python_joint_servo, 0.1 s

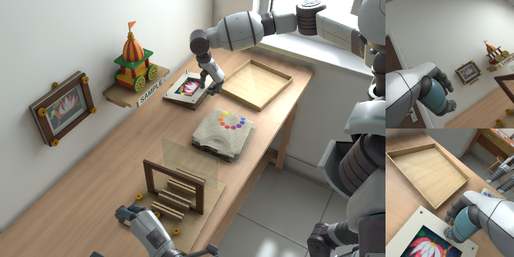R joints 97 43 -93 75 88 -89 -154, 771 -333 54, 37 2 -93, -92 -13 -37, 15, tips 21 39 153, 33 74 154, 9 75 154. L joints 122 112 -129 129 -81 -20 150, 534 472 248, 75 -15 -64, -63 13 -77, 24, tips 21 -35 153, 30 -80 155, 6 -80 155. Torso joints 490. Base. Camera 115 820 1112, 38 -60 -71, -85 -53 -1
right.servo_j([1.694, 0.745, -1.618, 1.317, 1.532, -1.562, -2.691])
right.gripper.move(0.015)
right.move_thumb(0.021, 0.039, 0.153)
right.move_index(0.033, 0.074, 0.154)
right.move_middle(0.009, 0.075, 0.154)
left.servo_j([2.128, 1.961, -2.257, 2.249, -1.418, -0.349, 2.626])
left.gripper.move(0.024)
left.move_thumb(0.021, -0.035, 0.153)
left.move_index(0.030, -0.080, 0.155)
left.move_middle(0.006, -0.080, 0.155)
torso.move(0.490)
base.move(0.000, 0.000, 0.000)

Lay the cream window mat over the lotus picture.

right.servo_j([1.693, 0.747, -1.617, 1.321, 1.532, -1.562, -2.689])
right.gripper.move(0.014)
right.move_thumb(0.021, 0.041, 0.153)
right.move_middle(0.009, 0.074, 0.155)
left.servo_j([2.128, 1.960, -2.258, 2.249, -1.418, -0.350, 2.626])
